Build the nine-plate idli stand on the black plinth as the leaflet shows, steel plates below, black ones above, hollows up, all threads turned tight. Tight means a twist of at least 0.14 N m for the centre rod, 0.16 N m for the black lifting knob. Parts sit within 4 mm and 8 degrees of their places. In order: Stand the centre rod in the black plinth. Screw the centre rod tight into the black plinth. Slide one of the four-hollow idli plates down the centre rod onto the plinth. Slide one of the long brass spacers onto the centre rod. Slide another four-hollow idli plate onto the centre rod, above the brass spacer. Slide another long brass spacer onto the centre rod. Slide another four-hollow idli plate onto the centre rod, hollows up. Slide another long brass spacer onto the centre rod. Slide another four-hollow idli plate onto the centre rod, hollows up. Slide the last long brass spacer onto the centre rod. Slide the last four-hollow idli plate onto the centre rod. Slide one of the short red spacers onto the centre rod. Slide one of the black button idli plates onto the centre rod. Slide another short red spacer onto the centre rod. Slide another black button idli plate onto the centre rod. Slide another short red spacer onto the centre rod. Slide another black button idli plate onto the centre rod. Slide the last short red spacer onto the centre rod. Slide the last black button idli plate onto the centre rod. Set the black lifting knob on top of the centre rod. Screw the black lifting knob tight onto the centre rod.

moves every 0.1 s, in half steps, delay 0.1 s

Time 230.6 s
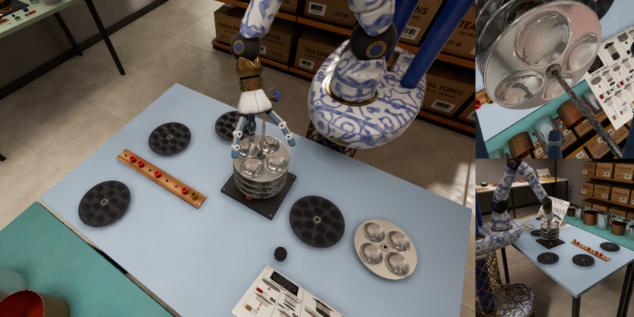C555 R508634359514581443519441421142t500413644i576544644m425543644e544518415

R486468540510500501500t500508501i491495501m509495501
R477448543514500503500i491495500m510494500
R463438538518500504500t500503500i490494500m510494500
R445442523520500503500t500506500i490494500m510494500
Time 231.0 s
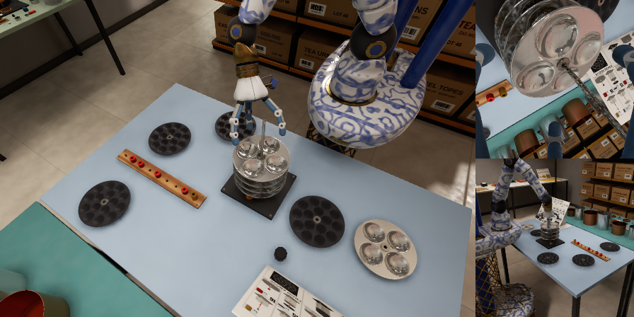C555 R505627367512584447519446418129t500425647i562536647m439536647e550515415

R430458505522500503500t500509500i490494500m510494500
R421484483521500505500t500510500i490494500m510494500
R419506465521500505500t500509499i490494500m510494500
R423526452521500505500t500508499i490494500m510494500
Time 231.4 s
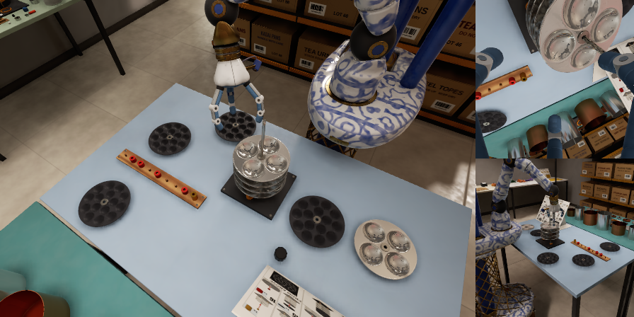C555 R489618368509592463521461410100t500436647i548527647m453527647e546517410

R428542445521500505500t500509500i490494500m510494500
R435552443521500507500t500509500i490494500m510494500
R439558443521500507500t500510500i489494500m511494500
R445564445521500507500t500509500i489494500m511494500
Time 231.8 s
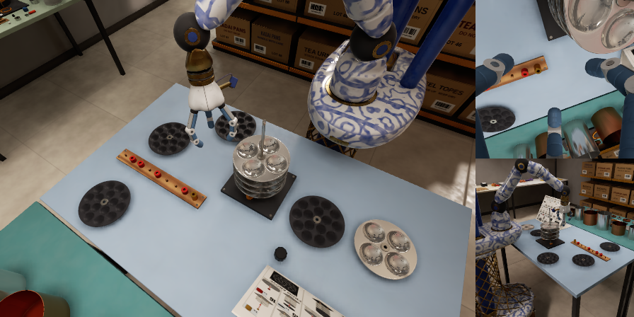C555 R476626359507597476522475406077t500446647i538521647m463521647e536524402

R451568447521500507500t500511500i494497500m505498500
R456574449518502508500t500512500i495497500m505497500
R461578453518502508500t500512500i497498500
R466584458517500506500t500512500
